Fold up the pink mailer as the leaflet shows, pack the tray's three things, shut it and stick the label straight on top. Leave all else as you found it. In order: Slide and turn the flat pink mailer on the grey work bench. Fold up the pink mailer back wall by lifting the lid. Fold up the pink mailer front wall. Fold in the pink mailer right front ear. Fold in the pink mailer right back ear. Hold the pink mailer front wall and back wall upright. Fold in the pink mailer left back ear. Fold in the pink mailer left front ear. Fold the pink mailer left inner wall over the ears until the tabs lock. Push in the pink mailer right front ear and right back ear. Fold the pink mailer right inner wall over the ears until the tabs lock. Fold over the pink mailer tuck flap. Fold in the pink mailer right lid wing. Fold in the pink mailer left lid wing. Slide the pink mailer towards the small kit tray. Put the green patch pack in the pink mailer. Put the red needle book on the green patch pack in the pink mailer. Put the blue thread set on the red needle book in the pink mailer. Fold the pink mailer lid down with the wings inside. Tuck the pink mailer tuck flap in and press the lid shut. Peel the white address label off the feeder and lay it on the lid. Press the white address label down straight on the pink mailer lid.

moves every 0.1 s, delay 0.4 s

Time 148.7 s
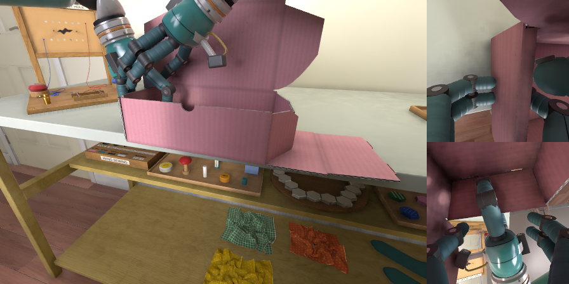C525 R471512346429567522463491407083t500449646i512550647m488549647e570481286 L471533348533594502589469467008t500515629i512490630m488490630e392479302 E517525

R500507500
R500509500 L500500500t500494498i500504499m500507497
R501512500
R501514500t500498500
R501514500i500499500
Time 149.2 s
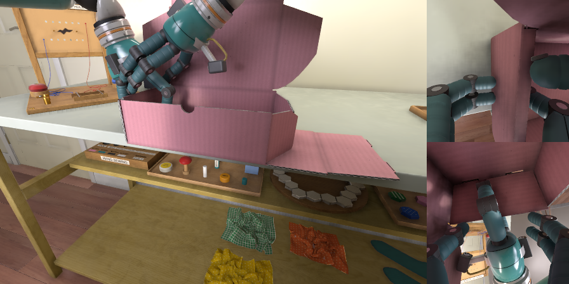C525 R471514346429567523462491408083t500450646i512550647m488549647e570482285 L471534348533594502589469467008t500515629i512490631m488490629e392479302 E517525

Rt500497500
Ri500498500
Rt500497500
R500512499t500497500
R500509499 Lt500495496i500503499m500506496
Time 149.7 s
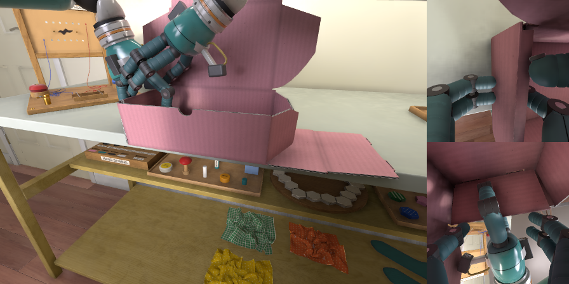C525 R471515346428566524461491408082t500451645i512551646m488549647e570483285 L471534348533594502589470467008t500514631i512490631m488490630e392480302 E517525

R500505499i500497500
R500502500i500497501 Lm500505497
R499499500 Lt500495496
R499498500
R498498501500500500500 L500500500i500502500
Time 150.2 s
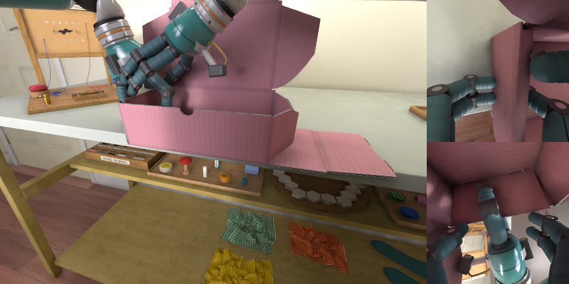C525 R472515346429566523461490409084t500448645i512550646m488549647e570483285 L471534348533594502589470467008t500515631i512490631m488491630e392479302 E517525

hold
R499499500t500501500i500501500
Lm500504497
Ri500502500 Lt500496497
Rt500502501
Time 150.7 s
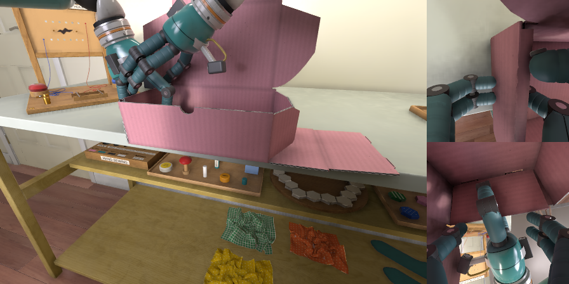C525 R471514346429567523461490408085t500447645i512548647m488549647e570482285 L471534348533594502589469467008t500515630i512490631m488491630e392479302 E517525

R500501500
R499503500
R499506500t500502500
R499508500
R500510499 Lt500497498i500501500m500503499
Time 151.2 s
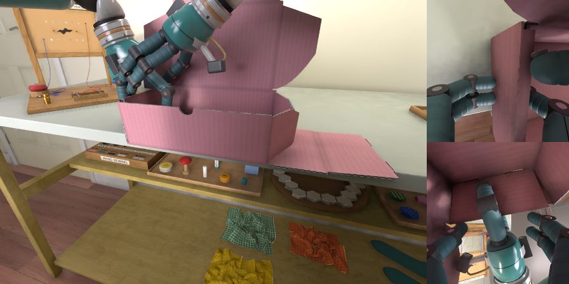C525 R471514346429567523461490408084t500448646i512550647m488549647e570482285 L471534348533594502589469467008t500515630i512490631m488490629e392479302 E517525

R500511499 Lt500499500m500501500
R500512499t500501500 Lt500501500i500499500m500499500
Lt500502500i500498500m500498500
R500513499 Lt500503500i500497500m500497500
R499514499
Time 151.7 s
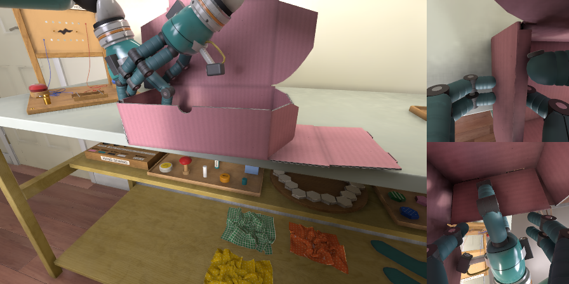C525 R471514347429566524461492408083t500449645i512550647m488549647e570482285 L471534348533594502589469467008t500515630i512489631m488490629e392479302 E517525

R499512500i500499500 Lt500501500
R499513499
R499514499
Ri500498501 Li500501499
R500514499
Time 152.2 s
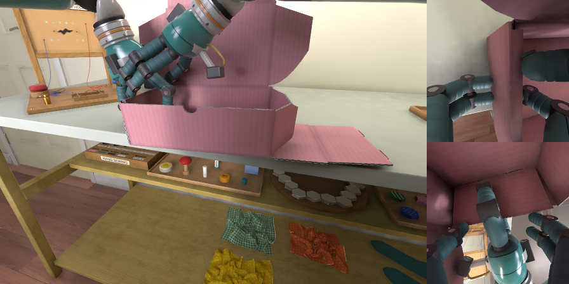C525 R471515347428566523461490409084t500449645i512551646m488549647e569483285 L471534348533594502589469467014t500518631i512486631m488488630e392479302 E517525

hold
hold
R500510499i500497502 Lt500493499m500504501
R500506499t500500501
R500503499 Li500501500m500501501
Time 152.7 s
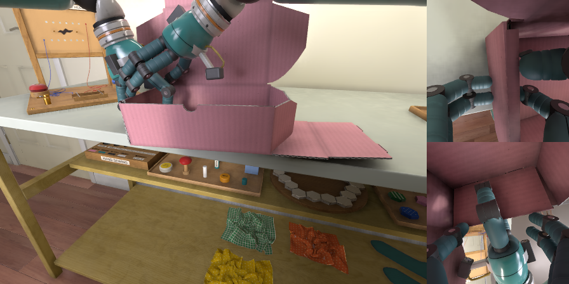C525 R470516347428565523461489409084t500449645i512551646m488549647e569484285 L471534348533594502589469467015t500518630i512485631m488487630e392479302 E517525

R500501499 Lt500500499
R500499500t500501500i500498501 Lt500499498i500503499m500503498
R500498501 Lt500497497i500505498m500505498
R499497500 Lt500495496i500505497m500505497
R499496500i500500499 Lt500495497
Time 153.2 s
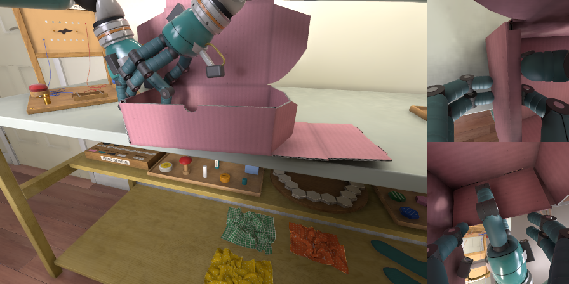C525 R471515346429566522461489409084t500448646i512550647m488549647e569483285 L471533348533594502589469467009t500513630i512486631m488488631e392479302 E517525

R500496500i500501499 Lt500494497m500505498
R500496501i500502499 Li500504499m500505498
hold
hold
hold
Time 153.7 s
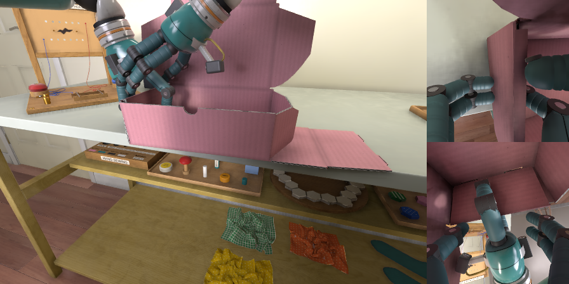C525 R471514346429567523461490408082t500449646i512548647m488549647e569482285 L471534348533594502589469467008t500513629i512487630m488489630e392479302 E517525

R500501500500497500500
R500502500500495500500
R500502500500495500500
R500502500500495500500
R500504500
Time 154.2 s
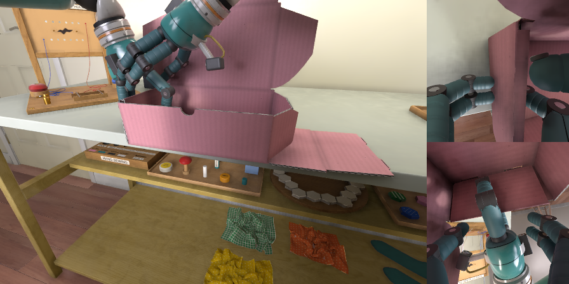C525 R471513346429567522462490408083t500449646i512550647m488549647e569481286 L471534348533594502589469467008t500513629i512487630m488488631e392479302 E517525

R500506500500499500500
R501508500
R501511500t500499500
R502514499 Lt500495497m500506496
R502517499
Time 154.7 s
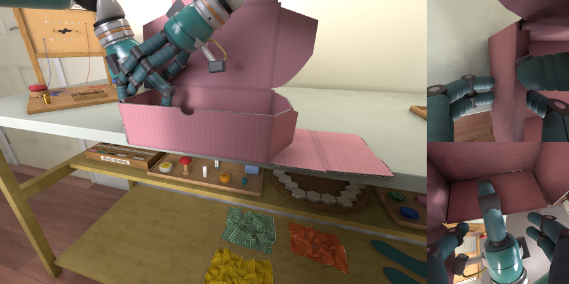C525 R470514346427567517469490405083t500449646i512550647m488549647e567482286 L471534348533594502589469467008t500513629i512487630m488488631e392479302 E517525

R503517499
hold
R502517499t500499500
Ri500500501
hold
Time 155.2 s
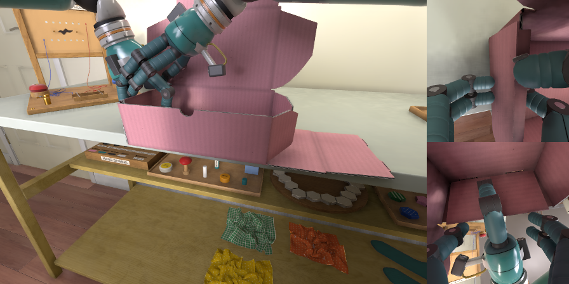C525 R470515347426565517470490405083t500449646i512550646m488549647e567484286 L471534348533594502589469467008t500513630i512488630m488489630e392480302 E517525

R503519499
R503520499
R503522499t500498500
R503524499i500500502
hold
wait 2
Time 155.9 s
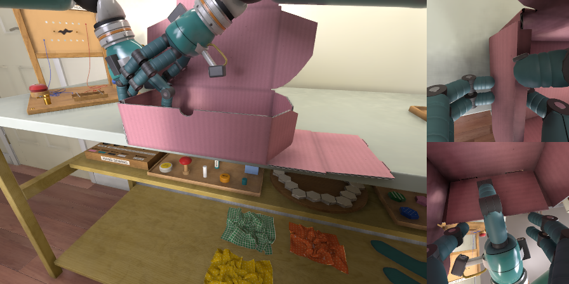C525 R470515347426565517470490405083t500449645i512550646m488549647e567484285 L471534348533594502589470467008t500513630i512488630m488489630e392480302 E517525

R502519499
R501513499
R501507500
R501501499t500498500i500500501
R504494497
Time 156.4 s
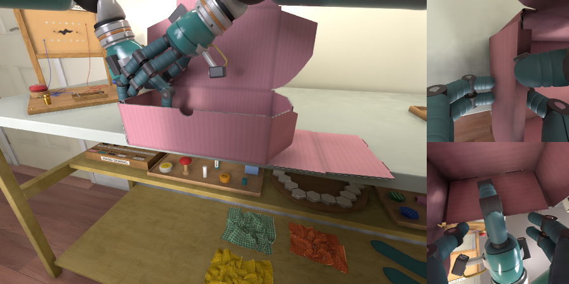C525 R470515347425564517470490405083t500449645i512550646m488549647e567484285 L471534348533594502589470467008t500513630i512488630m488489630e392480302 E517525

R510487495500501499500
R523482492501503500500i500500499
R536483489501505500500t500496500i500505499m500506500
R543487485501504500500t500488500i500514499m500514500
R544491481501501501500t500480500i500518500m500521500
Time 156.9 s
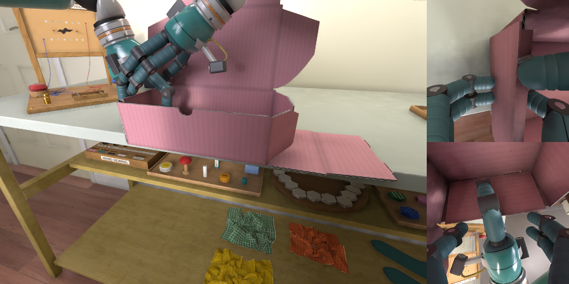C525 R472513345427567516469490405085t500448645i512550648m488549647e570481285 L471534348533594502589469467008t500513630i512488630m488489630e392479302 E517525

R544493478502499501500t500482500i500520499m500520499
R544495476502499501500t500489500i500514499
R544497476502498501500t500494499m500506499
R544500477502498502500t500501500i500499500m500499500
R545505479502498502500t500493497i500505497m500506497
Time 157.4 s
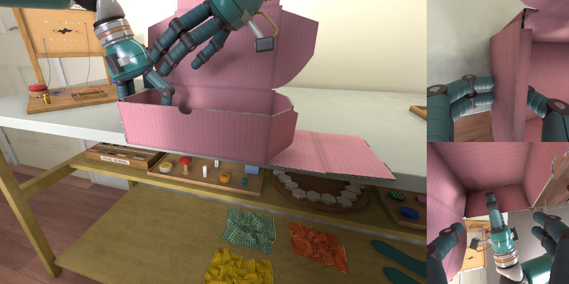C525 R490505339428566522464492407107t500437646i512561647m488562648e589480280 L471534348533594502589469467008t500513630i512488630m488489630e392479302 E517525

R546510481503497502500t500484491i500514491m500514491
R545512483503497502500t500483490i500516490m500516490
R544514483503498502500t500489492i500512492
R540519485502498503500
R533525489502498503500t500504503i500497503m500496503
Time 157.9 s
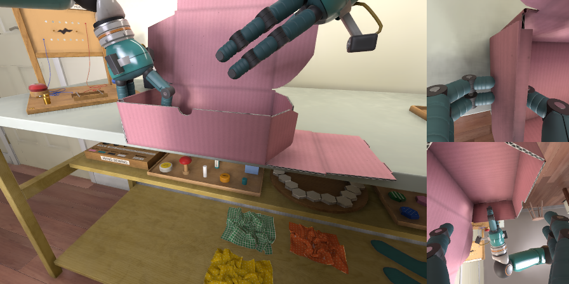C525 R515505326426563523466496406126t500425645i512574646m488574646e613482263 L471534348533594502589469467008t500513630i512488630m488489630e392479302 E517525

R520533496502499504500t500497497i500504497m500503497
R507538503502500504500t500496497m500504497
R498532510501500503500t500487488i500514490m500515490
R495520515
R494512517t500492493
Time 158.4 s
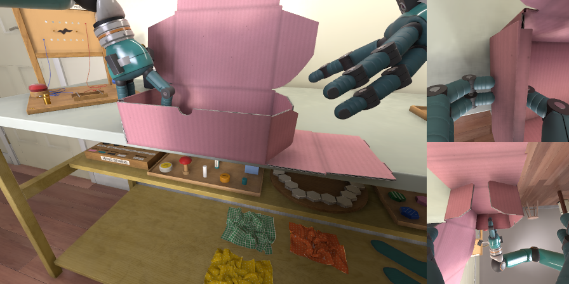C525 R538514318422558524471500404126t500410636i512589637m488589637e626488243 L471534348533594502589469467008t500513630i512488630m488489630e392479302 E517525

R494508517i500505497
R495504510
R498502503
hold
hold
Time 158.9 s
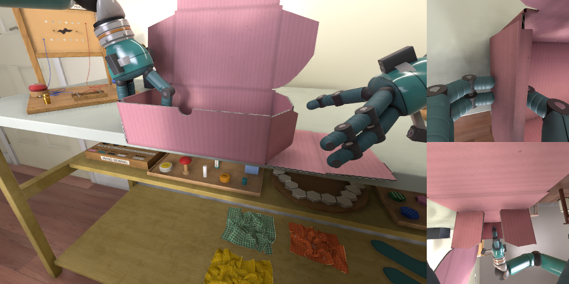C525 R538528323420554524471500404126t500399626i512599631m488601630e621498244 L471534348533594502589469467008t500513630i512488630m488489630e392479302 E517525

R490501503500500501500
R479502506501501502500
R475502507501501503500
R478501506t500505504i500495503m500495503
R482501505501501502500t500512510i500487508m500487508
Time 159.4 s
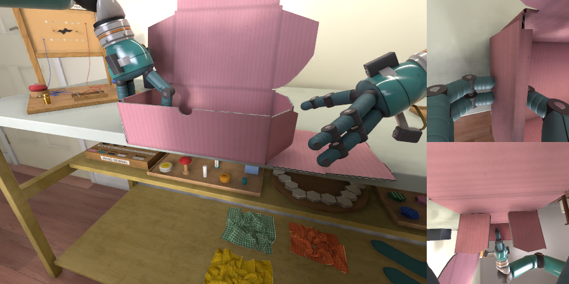C525 R536529326420554525471500404126t500398625i512602629m488601629e620499246 L471534348533594502589469467008t500513630i512488630m488489630e392479302 E517525

R487501503t500512510m500487508
R492501502t500512509i500488507m500488508
Rt500511509i500490507m500497503
R499501501t500502502i500495504m500502498
Rt500498498i500496503
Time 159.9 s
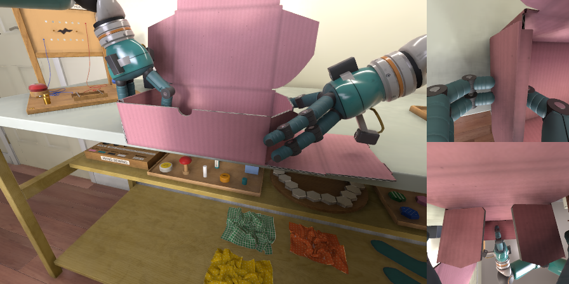C525 R525530329418550526470500405126t500404631i512595634m488594634e614502251 L471534348533594502589469467008t500513630i512488630m488489630e392479302 E517525

Rt500505502i500498501m500500499
Rt500512506i500493503m500495503
Rt500518509i500488505m500492505
Ri500487506m500491506
Rt500515507i500486506m500492505
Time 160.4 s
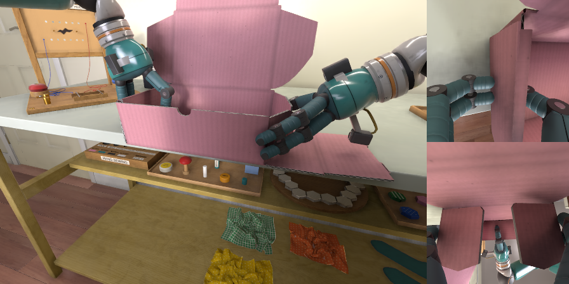C525 R523530330418550527469500405126t500410636i512587639m488593634e613503252 L471534348533594502589470467008t500513629i512488630m488488630e392479302 E517525

Ri500485506m500494503
hold
Rt500513506i500485507
L502500499t500496498i500502499m500505498
Ri500485507 L503500498500500503500t500499499i500501499m500502499
Ri500483507m500495503 L503499496502499506500t500501500i500499500m500499500
L504499496503499507500t500503500i500498500m500498500
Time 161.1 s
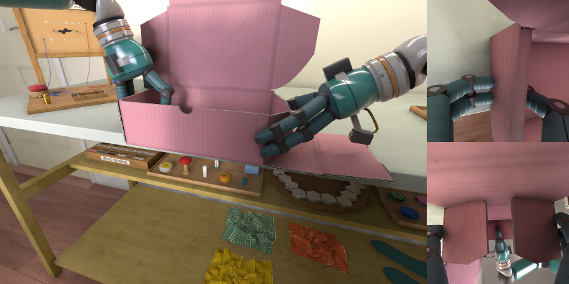C525 R524530330418550527469501405126t500418640i512584640m488587638e613503252 L471534348533594502589470467008t500513629i512488630m488488630e392479302 E517525

L504498498504499507500t500504500i500497500m500497500
L504498501507498506500t500505500i500497499m500497499
L505498503510498506500t500506500i500495499m500495499
Rt500514506i500482507m500494503 L504499506513498505500m500496499
L504499509515498504500i500497499e502497502
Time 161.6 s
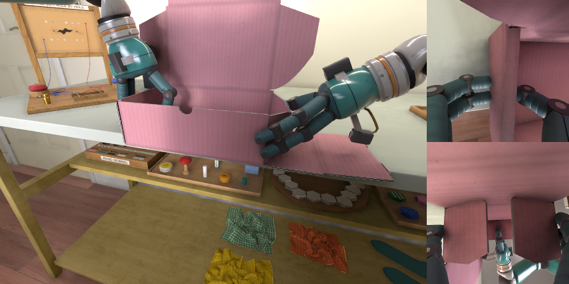C525 R524530330418550527469501405126t500418641i512584641m488587638e613502252 L471533348524597506592479467013t500514629i512484631m488485631e394479303 E517525

L503499511515498503500i500499499m500499500
L503499511515498502500i500501500
Rm500496502 L503500510515499500500m500501500
L503500509514500499500
L503499509514500498500
